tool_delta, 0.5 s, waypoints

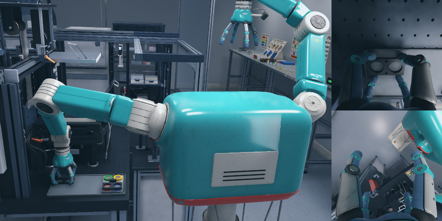R 296 122 1233, 0 100 0, -99 0 -16, 126, tips 0 -73 123, 72 0 123, 0 72 123, -72 0 123. L -407 723 1157, 0 100 0, 62 0 78, 64, tips 0 38 123, 39 0 123, 0 -39 123, -39 0 123. Base. Camera 740, 1 32 95, 100 -4 0

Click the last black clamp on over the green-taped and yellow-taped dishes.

R499499500 L500501487499500499483t500494498i491500498m500510498r509500498 B500500500
